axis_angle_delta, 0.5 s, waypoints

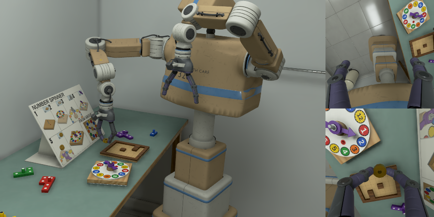R 344 -297 111, 0 0 -100, 5 -100 0, 23, tips 0 -20 146, 0 19 147. L 282 42 373, 0 0 -100, 0 -100 0, 126, tips 0 75 146, 0 -74 147. Base. Camera 1320 746 723, -76 -57 -31, -61 79 5

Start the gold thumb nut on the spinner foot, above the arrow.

right position: 7.2 10.0 -0.3; rotation: -0.01 -0.01 1.00 20.9; gripper: 0.9; thumb: 0.0 0.9 -0.3; index: 0.0 -1.3 -0.4
left position: 0.0 0.0 -0.1
base: 0.0 0.0 0.0
